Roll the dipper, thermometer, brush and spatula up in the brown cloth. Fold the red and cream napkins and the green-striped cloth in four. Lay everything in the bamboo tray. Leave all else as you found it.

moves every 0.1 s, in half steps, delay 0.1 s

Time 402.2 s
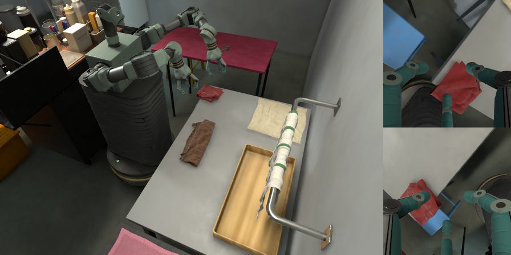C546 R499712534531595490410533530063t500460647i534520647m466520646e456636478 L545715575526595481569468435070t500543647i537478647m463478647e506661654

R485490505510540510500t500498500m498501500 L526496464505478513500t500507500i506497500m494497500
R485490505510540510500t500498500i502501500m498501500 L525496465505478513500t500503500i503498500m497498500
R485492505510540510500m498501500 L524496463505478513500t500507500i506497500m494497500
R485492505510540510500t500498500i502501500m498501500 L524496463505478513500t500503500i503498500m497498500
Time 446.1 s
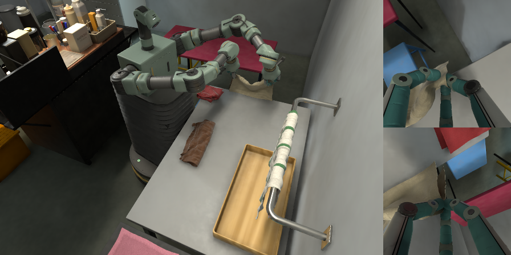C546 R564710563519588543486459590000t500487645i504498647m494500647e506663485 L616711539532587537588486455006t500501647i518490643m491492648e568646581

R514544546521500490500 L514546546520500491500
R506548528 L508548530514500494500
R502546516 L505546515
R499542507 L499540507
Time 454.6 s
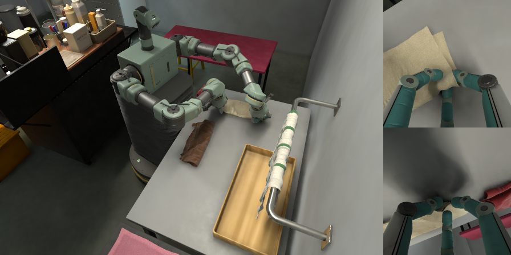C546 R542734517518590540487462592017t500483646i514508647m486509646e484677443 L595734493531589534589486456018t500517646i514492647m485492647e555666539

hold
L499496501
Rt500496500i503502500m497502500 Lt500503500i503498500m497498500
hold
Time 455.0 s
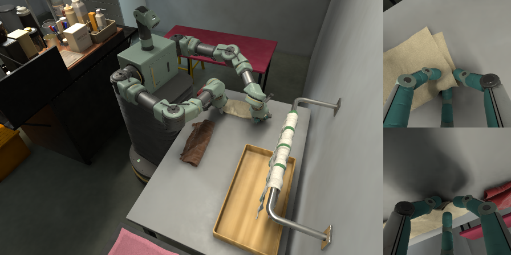C546 R543734517518590540487462592023t500480646i517510647m483510646e484677443 L595734493531589534589486456024t500520647i517490647m483490647e555666539

hold
hold
Rt500497500i503502500m497501500 L499496501t500504500i503498500m497498500
Rm497501500 Lm497498500
R497496500
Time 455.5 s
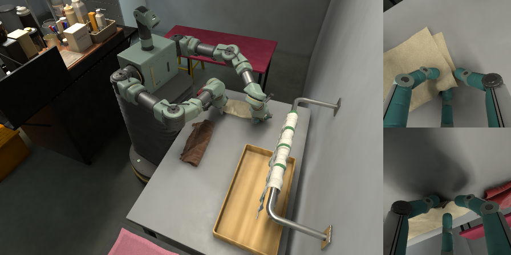C546 R543734517518590540487462592031t500476646i520512646m480512646e484677443 L595734493531589534589486456030t500523647i520488647m480488647e555666539

L499496501
Rt500496500i504502500m497502500 Lt500503500i503498500m497498500
Rt500497500m497502500 L499496501
R497496503t500494500i505503500m495503500 L500496500t500505500i505497500m495497500
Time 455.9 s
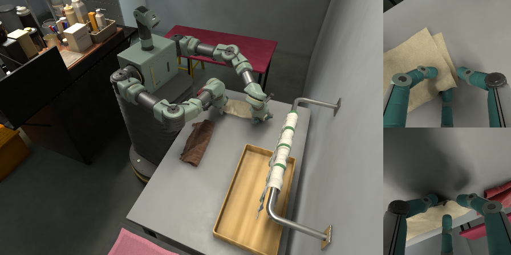C546 R542734517518590540487462592038t500473646i523514646m477513646e484677442 L595734492531589534589486456038t500528647i523486647m477486647e555666539

Rt500496500 L503494500i504498500
R487492507t500494500i505503500m495503500 L513492495t500506500i506497500m494497500
R469488515i504502500 L531488488m496498500
R461480518t500495500i505502500m495503500 L539482485t500505500i505498500m495497500
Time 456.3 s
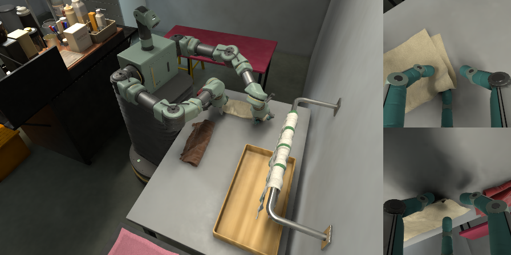C546 R542733517518590540487462592050t500467647i528517647m472516647e484677443 L596733492531589534589486456050t500533647i528483647m471483647e554666538

R462470517 L536472485m497498500
R473462511t500497500i503502500m496502500 L524462492t500503500i503498500m497498500
R482456508m498501500 L516456501t500502500
R490456504t500498500i502501500m498501500 L509456505t500502500
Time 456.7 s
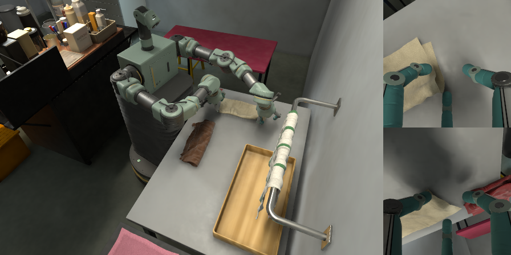C546 R536729519518590540487462592059t500462647i532519647m467519647e482675441 L602729489531589534589486456059t500537647i533481647m467481647e549669531

R496460504 L503460508
R497470503 L499470507m499500500
hold
hold
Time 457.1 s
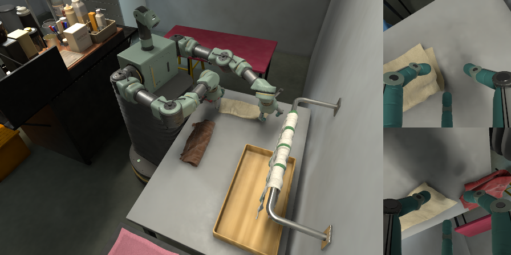C546 R536723520518590540487462592062t500461647i534519647m466519647e482671441 L604724489531589534589486456061t500539647i533481647m467481647e548667530

R499496501
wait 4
L493498507
hold
L495498509
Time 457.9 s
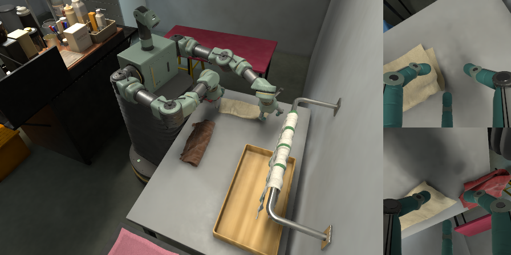C546 R536723520518590540487462592062t500461647i534519647m466519647e482670441 L604723490531589534589486456062t500539647i533481647m466481647e548667530

hold
hold
hold
R499494499499496499500 L497494509499502501500
R498492496494492500500t500499500i501501500 L498492514496504504500t500501500i501499500m499499500
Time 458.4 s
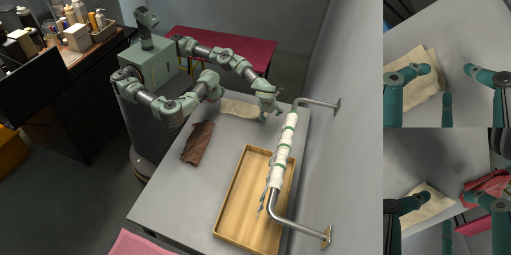C546 R536723520518590540487462592062t500461647i534519647m466519647e482670441 L603723490531589534589486456062t500539647i533481647m466481647e549666531

R498486490490484499500 L501488520493506507500
R500484489486478500500m499501500 L501486525490506510500t500502500i502499500
R500480486483470500500t500499500i501501500 L502482532489508512500m499499500
R501478482479466502500t500498500i502501500m498501500 L501480537488510516500t500502500i502499500m498499500
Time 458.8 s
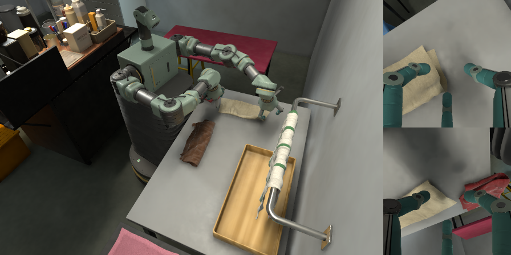C546 R536722518516591537481466592063t500460647i535520647m466520647e482667442 L604722492529591531588487454064t500540647i534480647m465480647e552663536

R504476479477462501500 L500480541486512517500
R505478477475460501500t500498500i502501500m498501500 L497480541486512517500t500502500i502499500m498499500
R508480477475460501500m498501500 L494482544486512517500
R511482477475460501500t500498500i502501500m498501500 L493484543485512516500t500502500i502499500
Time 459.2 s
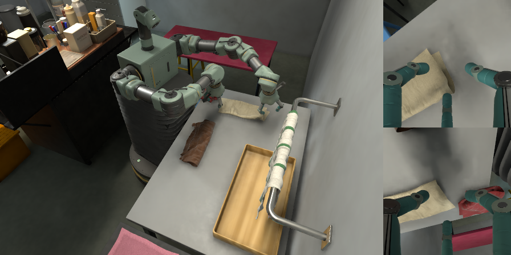C546 R536719515509595529463476590067t500458647i536521647m464521647e484660446 L604720497523595523586491450067t500542647i536479647m464479647e560658548

R514484477476460502500 L490486543485512519500m499499500
R514486480476460502500t500498500i502501500m498501500 L490488543485512519500t500502500i502499500m498499500e532506571
R515488481476460502500 L487488543485512519500t500501500
R517490483476460499500t500498500i502501500m498501500 L488492544486512517500t500502500m498499500
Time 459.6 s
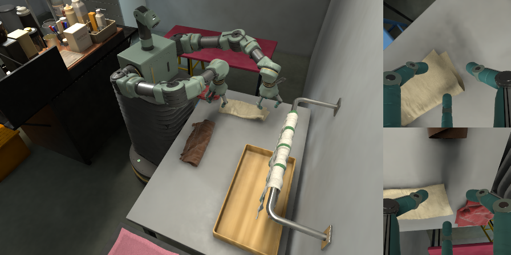C546 R538716511503599517444488582070t500457646i538522647m463521646e487653452 L603718504515598513583495445070t500543647i537478647m463479647e565656560

R519492483476460499500 L486492544486512517500
R522494485479460499500t500498500m498501500 L486494544486514517500i501499500
R524496487483458500500 L484494543486514515500
R527498487490456499500 L481498543489514512500t500501500i502499500m499499500
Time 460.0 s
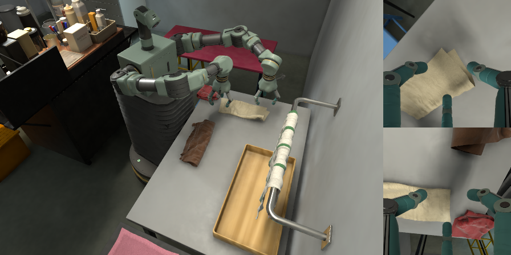C546 R542715508500600504427497568074t500455646i539522647m461522646e490647458 L601717510506600505579498439073t500545646i538478647m461478647e569657573

R528500485496454499500 L478498543493514507500
R531502482499454499500t500499500i501501500 L476500543499516504500m499499500
R533504482500454500500 L471502545500516503500
R536508482500454500500 L469504545500518500500t500501500m498499500
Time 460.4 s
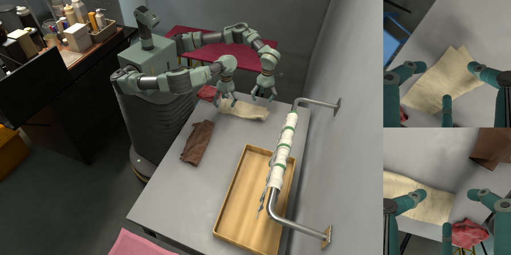C546 R546716505500600500412500548075t500454646i539523646m460523646e492646462 L598717517501600500574499433076t500546646i540477646m461477647e571657583

R539510479500454500500 L464508546500518500500
R542512479501452499500t500499500i501501500m499501500 L462508549500518500500t500501500i501500500
R543514478501452499500 L459510549501516501500
R545516476500454497500 L456512549501516501500t500501500i501499500
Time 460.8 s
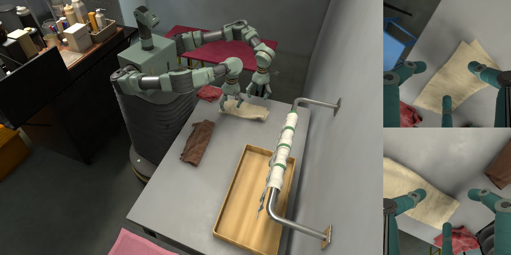C546 R553717502499600500403500524077t500453646i540523646m460523646e494648465 L593719524501600500567499426077t500547646i540477646m459476647e572658592

R542514479499458499500i501500500 L459512544500516500500
R538512481499464499500m499501500 L463512539500514500500
R528510485500472500500i501500500 L470508532500510500500
R521508490500478500500 L477506525500508500500
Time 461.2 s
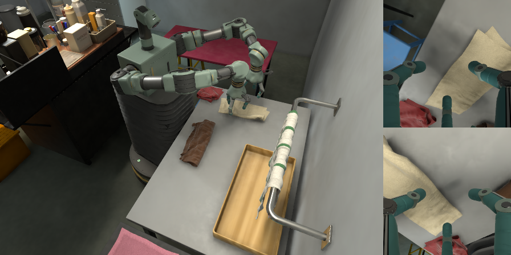C546 R560720499500600500400500500078t500453646i541524646m459524646e497651468 L587721532500600500561499420079t500547646i541476646m459476647e572659601

R513504493m499500500 L483502515
hold
hold
hold
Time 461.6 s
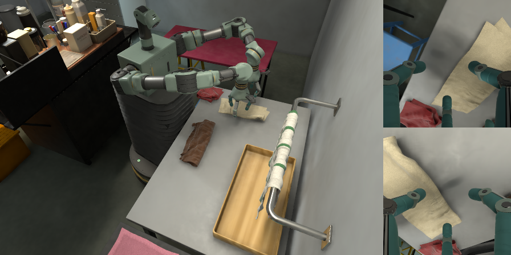C546 R564721497500600500400500491079t500453646i541524646m459524646e499653470 L585722535500600499558499418079t500547646i541476646m459476647e572660605

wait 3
R494498500 L498496496
R493496499 L500496494
hold
R496496499
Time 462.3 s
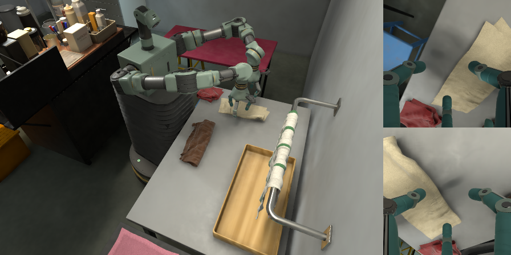C546 R563721497500600500400500491079t500453646i541524646m459524646e499653470 L585722534500600500558499418079t500547646i541476646m459476647e572659604

hold
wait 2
R500504500500498500500 L494504497
R504510501 L490510496500498500500
R510522501501496499500 L484520493500496500500
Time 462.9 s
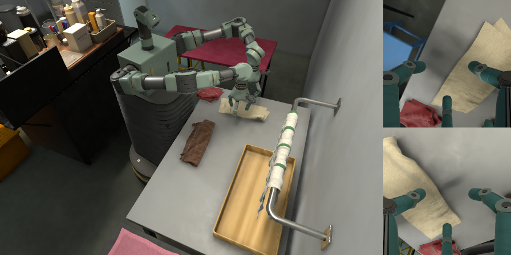C546 R564722497500600500400500490079t500453646i541524646m459524646e499653470 L585722534500600500558499418079t500547646i541476646m459476647e572659604

R514530502501494499500 L483530492500494500500
R516542504500492500500 L481540491500492500500
R514548505500492500500 L481548491500492500500
R511550505 L486550492
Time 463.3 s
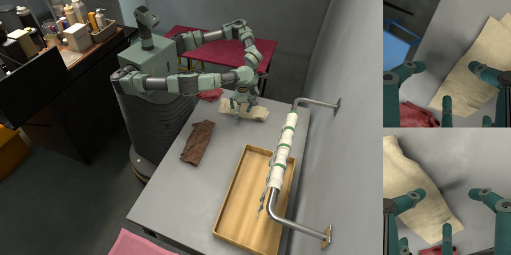C546 R566727498500600500401500487079t500453646i541524646m459524646e500657472 L582728533500600500560500420079t500547646i541476646m459476647e573662603

R507546504 L490544493
R503536503 L493536496
R500526503 L494526497
R499514501
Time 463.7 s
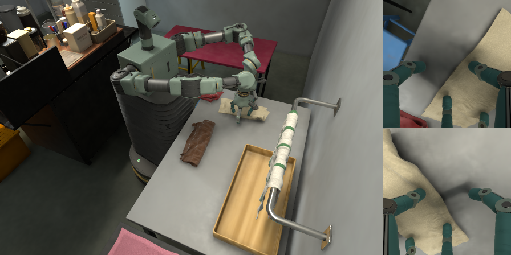C546 R568735498500600500401500486079t500453646i541524646m459524646e502663474 L581735532500600500562500421079t500547646i541476646m459476647e573667602

L497506500
hold
hold
hold
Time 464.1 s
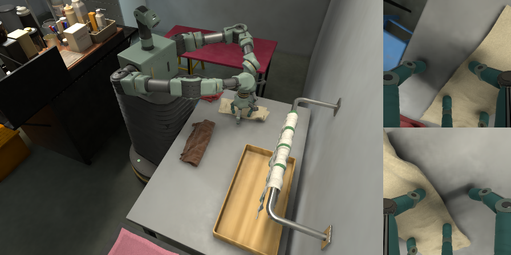C546 R568736499500600500401500486079t500453646i541524646m459524646e503664474 L581737532500600500562500421079t500547646i541476646m459476647e573668601

hold
R496500499 L496500499
R496504499 L496502496
R496506499 L496504496
R497508500 L496504496
R497508500
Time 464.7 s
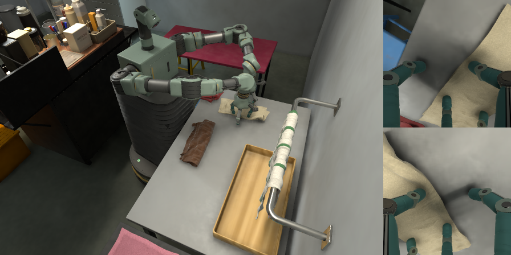C546 R568737499500600500401500486079t500453646i541524646m459524646e503664474 L581737531500600500562500421078t500547646i541476646m460476646e574668601

R496508502
R496510502
R496508502t500499500 L499504499m497501501
R497506500m499500501 Li501500500
hold
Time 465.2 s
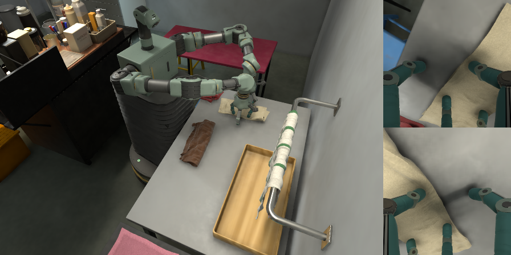C546 R568737499500600500401500486079t500452646i542524646m459524646e503665474 L581737531500600499562500421078t500547646i541476646m460476646e574669601

Lm497501501
hold
Ri500501501 Lm496501501
R497506500499500499500m499500501
Rt500499501
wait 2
R496506502t500505500i496498500m504497501 Lt500495500i496503500m503503500
R497506503 Lm504503500
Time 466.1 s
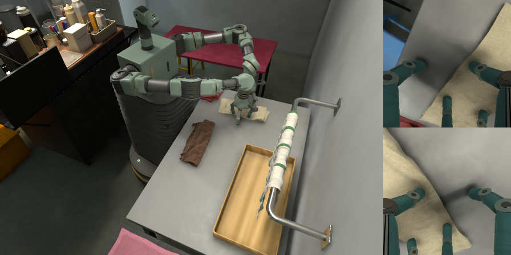C546 R568737499500600500401500486080t500452647i541524647m459524646e503665475 L581737531499600499562500421079t500547646i541476646m459476646e574669601

Rm504497500 L497506497t500495500
R497504503t500505500i496497500m504497500 L497504497t500495500i496502500m504502500
R499504501t500506500i496497500m504497500 L497504497t500495500i496502500m504502500
R499506504i496497500m504497500 L497504497t500495500i496502500
